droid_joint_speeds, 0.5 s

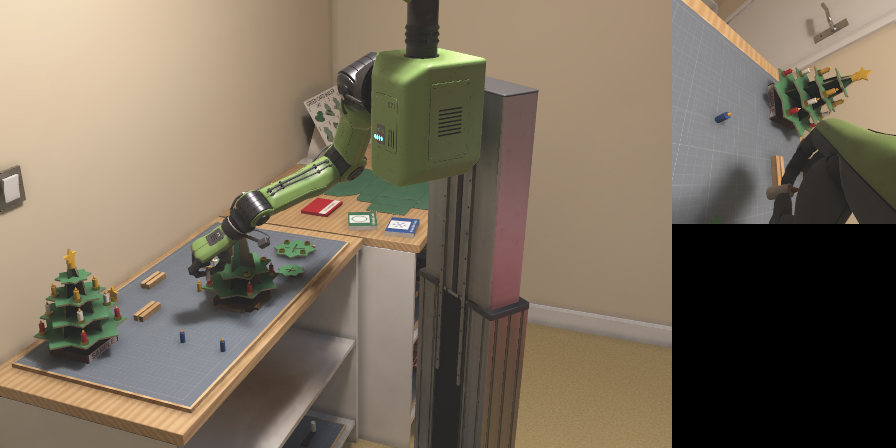R joints -23 41 110 -52 19, 379 -421 134, 2 -45 -89, 100 1 2, 2, tips 18 34 106, 19 57 108, 6 45 65, -11 42 57. Torso joints 880. Base. Camera 903 1184 949, -45 -81 -38, -87 49 -1

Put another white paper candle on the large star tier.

[-0.34, 0.14, 0.39, 0.01, 0.09, 1.00, 0.000, 0.000, 0.000, 0.000, 0.000, 0.000, 0.000, 0.000, 0.000, 0.000, 0.000, 0.000, 0.000, 0.000, 0.000, 0.000]
